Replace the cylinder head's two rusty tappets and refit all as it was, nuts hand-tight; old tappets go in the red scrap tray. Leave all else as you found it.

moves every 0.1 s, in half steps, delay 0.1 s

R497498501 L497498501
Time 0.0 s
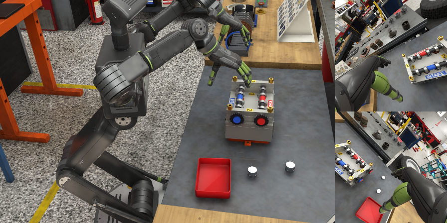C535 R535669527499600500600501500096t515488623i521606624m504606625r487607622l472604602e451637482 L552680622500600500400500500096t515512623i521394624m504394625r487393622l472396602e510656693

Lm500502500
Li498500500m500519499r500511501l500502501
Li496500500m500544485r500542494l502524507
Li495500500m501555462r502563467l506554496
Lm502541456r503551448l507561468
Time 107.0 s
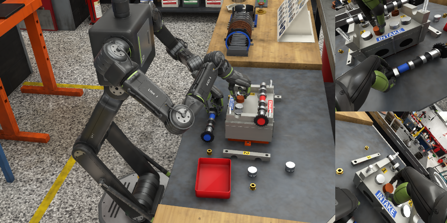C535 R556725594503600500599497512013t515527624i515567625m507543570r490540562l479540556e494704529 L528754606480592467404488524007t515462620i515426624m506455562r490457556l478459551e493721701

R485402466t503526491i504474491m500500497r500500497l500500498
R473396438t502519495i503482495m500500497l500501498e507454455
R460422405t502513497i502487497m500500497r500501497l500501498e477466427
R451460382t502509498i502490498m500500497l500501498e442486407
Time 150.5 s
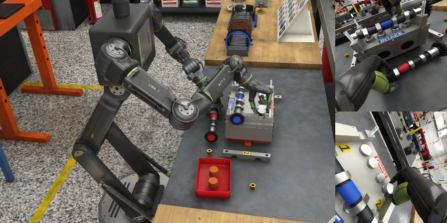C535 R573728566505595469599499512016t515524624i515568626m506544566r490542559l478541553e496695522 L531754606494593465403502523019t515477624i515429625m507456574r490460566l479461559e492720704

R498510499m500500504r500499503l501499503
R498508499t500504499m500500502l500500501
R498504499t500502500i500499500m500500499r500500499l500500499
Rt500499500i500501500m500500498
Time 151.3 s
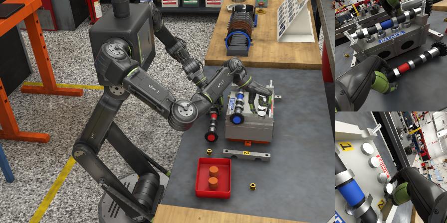C535 R573730566506595468599498512021t514522624i515572626m507544566r490542559l479540554e496696522 L531754606494593465403502523019t515477624i515429625m507456574r490460566l479461559e492720704

R496498499t501496500
R496480499t502495500 L498494499
R491454501504502500500 L498490499
R471432508509504499500t501500500i500501500m500500503r500500502l500500502 L498486499
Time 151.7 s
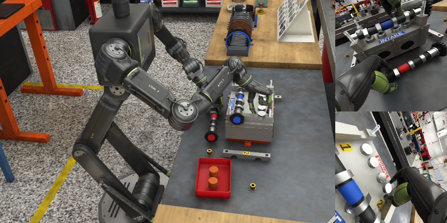C535 R573725566505595469599498511026t516518624i515573626m507544566r490542559l479540554e496694522 L531753606494593465403502523019t515477624i515429625m507456574r490460566l479461559e492720704

R443426519514508501500t500505500i500497500m500500508r500498507l500499506 L497484501
R412442528522512504500t500513498i501487497m500500506r500498506l500499505 L497480501t501494499i501505499r500500499
R388470534530516505500t499504500i499497500m500500504r500499504l500500504e474524484 L498478499t501486497i501513497m500500497r500500497l500500498
R377500536540522507500t500514497i501486496m499500500r499500500l501500500e457546483 L498478499501500503500t502479494i503520494
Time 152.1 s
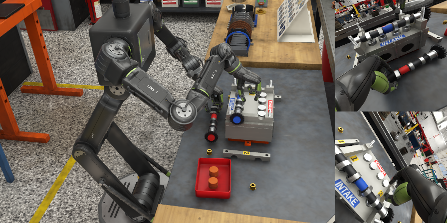C535 R556714572502599484600499503013t515526623i516565624m507543573r490540565l478539559e493696519 L530749606494593465403502523011t515471623i516435624m507456573r490460565l479461559e493720703

R377522536546524507500t499497501i499505501m500500501r500500501l501500501e440562488 L501478498500500504500t499505501i499495501m500500501r500500501l500500501
R389554532544524509500t500496501 L503480499501498509500t499512503
R406580526540522507500 L505484498503498510500
R433600519532518506500 L505488498503498510500t500506501
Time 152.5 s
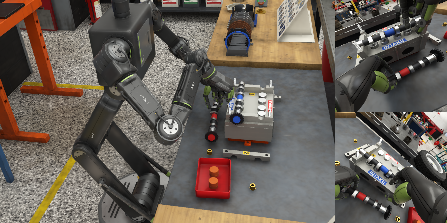C535 R532724580497599516599505486017t515524624i515569625m507543574r490540566l479539560e477711516 L531745606489593465403496522016t515475624i515431625m507456574r490460566l479461560e496719702

R457602511524512505500 L505492498502498507500
R476584506514506503500 L507494498500498504500
R490558503506502500500 L506496500500500504500
R497530501
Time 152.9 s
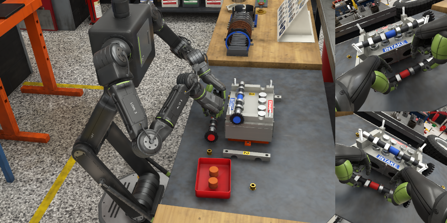C535 R527742582496596528598509482018t515523624i515570625m507543574r490540566l479539560e462718514 L532744606485593466403492521019t515476624i515430625m507456574r490460566l479461560e499719700

hold
hold
hold
R499514504502498501500 L495516502501496498500
R500532504502494501500 L492532503501492498500
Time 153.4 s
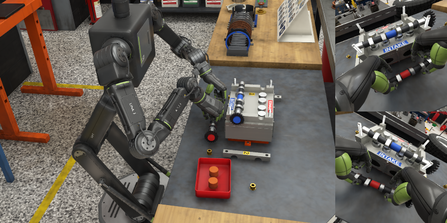C535 R527744582496596528598509482018t515523624i515570625m507543574r490540566l479539560e460719514 L533744606485593466403492521019t515477624i515430625m507456574r490460566l479461560e498719700

R499536504 L493536502e484506502
R499528502501498498500t500507500i500494500 L497530501t500494500i500504500e492502503
R497520501t500507499i500494499l500500499 L499522502t500489500i500510500e495502502
R497514501t502525492i504476492m500500498r500500498l500500498 L497512501i501511500
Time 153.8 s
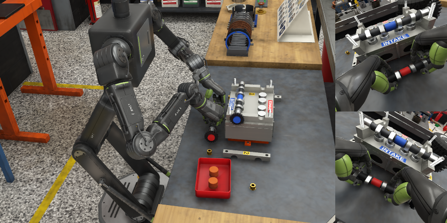C535 R527751583495596529598509484014t515526624i515567625m507543574r490540566l479539560e458720514 L532752606486593466402492518015t515474624i515432625m507456574r490460566l479461560e495720701

Rt500504500i500495500m499500500r499500500l500500499 L497504501t501487497i502512497m500500499r500500499l500500499
Rt500502500i500497500 Lt504468485i506530485m500500497r500500497l500500497
Rt503524491i504476490m500500499r500500499l500500499 Lt507452469i510544469
R498498499t506543475i509458473m500500497r500500497l501500497 Li510544469m500500497r500500497l501500497
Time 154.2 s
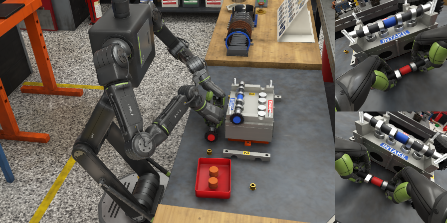C535 R527752583495596529598509484006t515532624i516563625m506543574r490540566l479539559e457720514 L532754606486593466402492518004t515466624i516439624m507456572r490460564l479461558e495720701

Rt508549466i509453463 Lt506459477i509540476m500500497r500500497l501499498
Rt507547467i505454464m500500497r500500497l501501497 Lt505470485i507534483m500500497l501499498
R500480500t508546468i510454465m500500497r500500497 L500482500t505469484i507534482m500500497r500500497l500500498
R500458500m500500498l500500498e516488493 L497462501t506464479i508537478l500500498
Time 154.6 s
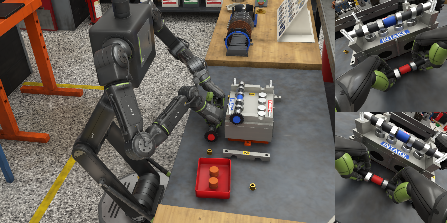C535 R526753583495596528598510485000t516538622i517559623m506545568r490540562l479540555e457720514 L532754606486593466402492518000t515463623i516441624m507455567r490460561l479460555e495720701

R500430500501502496500m500501498r500500497l500500498e525482491 L497434501499500497500t506465481i507534480m500500497r500499497l500500498
R498402499501502492500 L497408501498500493500t505472486i505527486r500499497l500499498
R501386498500502489500t508542470i511456467m500499499r500501497l500501498 L500394500497500490500t506470485i506528485l500499498
R503384497501502487500t508541471i511456468 L503392499496500488500t505468483i506529483r499499499
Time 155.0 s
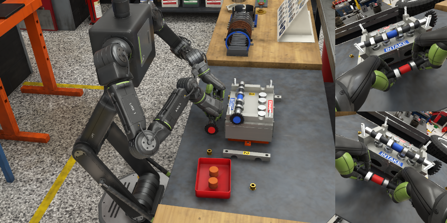C535 R527738583498596528599506484000t515539621i516559623m506547564r490540559l479540553e464716513 L532738606490594466402496518000t515463623i517443624m507454563r490459557l479459552e501718698

R515386495499502485500 L514392497495502485500t505466482i506531482l500499499e551476473
R527392491499504480500t508541472i511457469r500501499l500501499 L528398494496502483500t505467483i506530483r499498499e556470472
R546404486500504478500 L548410487496502481500t505468483i506529484e552468471
R566424480499504476500 L567428481496502477500e543468478
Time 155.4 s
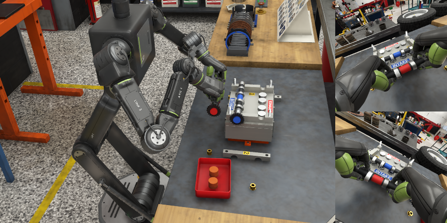C535 R531716582510596526598494483000t515539621i516559623m506547564r490541557l478541552e475711514 L537716605500594465402507519000t515463623i516443623m507454562r490458556l478458551e512712692

R582448476499504476500t508540473i510458470m500498499r500501499 L582452476496502477500t505469484i506528485
R589474475501504477500 L591476475495502479500
R594492474500502478500e503492493 L596496475495502479500
R594506474499502480500e503496497 L598510474495502481500t505470485i506527486
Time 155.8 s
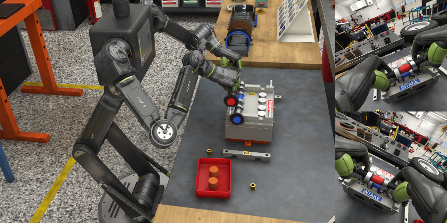C535 R551709577526593525596479481000t515539621i516558623m506547563r490542556l478541551e479707513 L556708600514592463405523521000t516463623i516443623m507454562r490457556l478458551e518708689

R592518474500502483500e503502503 L594522474495502485500i505526486
R584532477501502487500e503508510 L589536477496500488500t504471485
R565540482500502489500e500510511 L567544481497500490500t504471486i505525487
R534540490e492514510 L538546491
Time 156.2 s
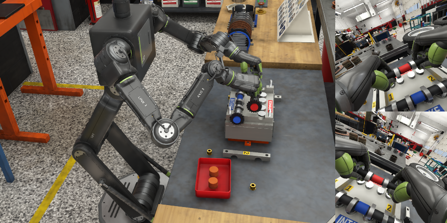C535 R571715571535591523593469481000t515539621i516558623m506547563r490542556l478541551e480708515 L577714594523590462408532521000t516463623i517443624m507454562r490457556l478458551e519708686

R512528496502502494500e489514506 L513534499497500497500
Re495508502 L499516502497500497500
R495496502
R496494500
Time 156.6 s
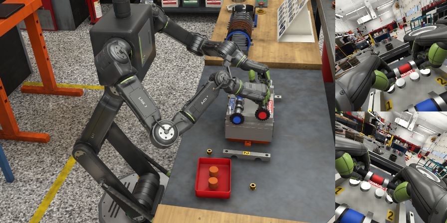C535 R574721570537590523592467480000t515539621i516558623m506547563r490542556l478541551e478710516 L581720594525589461409535522000t516463623i516443624m507454562r490457556l478458551e517710686

Lt505472486i505524487
R497500501502502501500 L499504502499502502500
R496510505503504503500 L502514505500504504500
R495516507 L502520507t505470485i506526486
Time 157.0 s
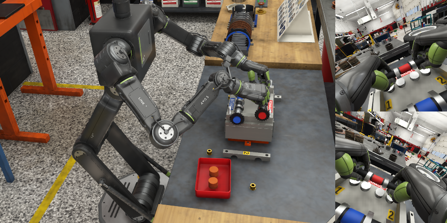C535 R574722570537590522592467480000t515539621i516558623m506547563r490542556l478541551e478711517 L581721594524589462409534523000t516463623i516443623m507454562r490457556l478458551e517710686

R497516503504502501500 L499520504t505469484i506527485
R497512501 L497516501
R496508499 L497514501
R496506500 L496510500
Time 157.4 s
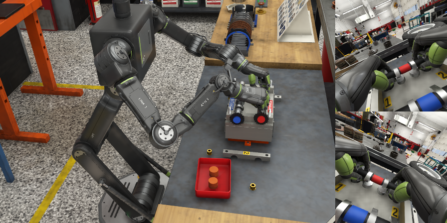C535 R574727571536591522592469478000t515539621i516558623m506547563r490542556l478541551e477712518 L581726594523590462409533524000t516463622i516444623m507454562r490457556l478458551e516711687

R496506500 L497512501
R498510499t504522490i504476489m500499500 L497516501499500502500t503484494i503515494m500501500
R497508501t500499500i500500501m500500501 Lt500501500i500501500m500500501
R497506501t499498500i499503500 L497518501t500502500i500498500
